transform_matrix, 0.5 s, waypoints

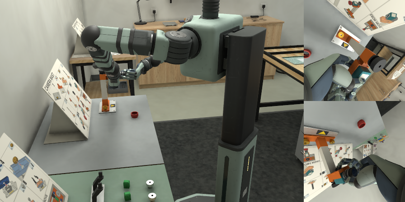R 534 21 185, 71 70 6, -64 68 -36, 15, tips 14 20 105, 12 58 105, 6 37 52, -8 37 46. L 568 58 181, 65 -76 0, -3 -2 100, 33, tips 12 -14 104, 20 -59 106, 5 -59 105, -8 -37 47. Base. Camera -513 1085 710, 57 -71 -42, -79 -62 -3
right matrix: 0.294 -0.640 0.710 0.534 -0.223 0.677 0.702 0.021 -0.929 -0.365 0.056 0.185; gripper: 0.015; thumb: 0.014 0.020 0.105; index: 0.012 0.058 0.105; middle: 0.006 0.037 0.052; ring: -0.008 0.037 0.046
left matrix: 0.763 -0.029 0.646 0.568 0.646 -0.019 -0.763 0.058 0.035 0.999 0.004 0.181; gripper: 0.033; thumb: 0.012 -0.014 0.104; index: 0.020 -0.059 0.106; middle: 0.005 -0.059 0.105; ring: -0.008 -0.037 0.047
base: 0.000 0.000 0.000

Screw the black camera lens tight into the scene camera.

right matrix: 0.693 -0.120 0.711 0.533 -0.687 0.189 0.702 0.022 -0.219 -0.975 0.049 0.183; gripper: 0.021; thumb: 0.013 0.015 0.104; index: 0.012 0.062 0.105; middle: 0.006 0.036 0.056; ring: -0.008 0.035 0.050
left matrix: 0.760 -0.031 0.649 0.567 0.649 -0.017 -0.760 0.058 0.035 0.999 0.008 0.181; gripper: 0.018; thumb: 0.015 -0.049 0.092; index: 0.018 -0.040 0.099; middle: 0.004 -0.042 0.098
base: 0.000 0.000 -0.001
